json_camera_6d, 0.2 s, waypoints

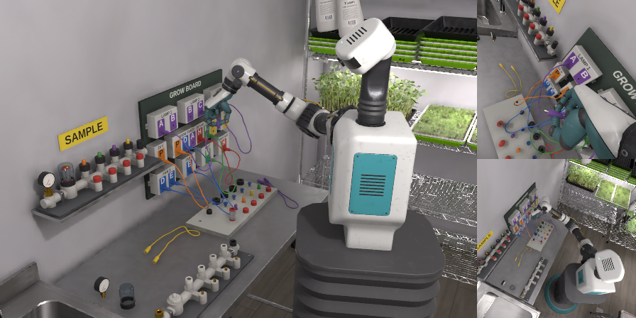R -74 -117 1830, 10 93 36, -99 11 -1, 0, tips 18 35 106, 19 56 108, 7 45 62, -10 43 55, -22 42 50. Base. Camera 975, 0 -92 -40
{"arm": {"position": [-0.074, -0.117, 1.830], "rotation": [0.050, 0.353, -0.934, -0.993, 0.114, -0.010], "gripper": 0.000, "thumb": [0.018, 0.035, 0.106], "index": [0.019, 0.056, 0.108], "middle": [0.007, 0.045, 0.062], "ring": [-0.010, 0.043, 0.055], "little": [-0.022, 0.042, 0.050]}, "base": [0.000, 0.000, 0.000]}

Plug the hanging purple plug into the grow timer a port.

{"arm": {"position": [-0.080, -0.121, 1.838], "rotation": [-0.209, 0.359, -0.910, -0.974, 0.010, 0.228], "gripper": 0.000, "thumb": [0.020, 0.049, 0.099], "index": [0.021, 0.042, 0.099], "middle": [0.007, 0.046, 0.061], "ring": [-0.010, 0.044, 0.054], "little": [-0.022, 0.043, 0.049]}, "base": [0.000, 0.000, 0.000]}
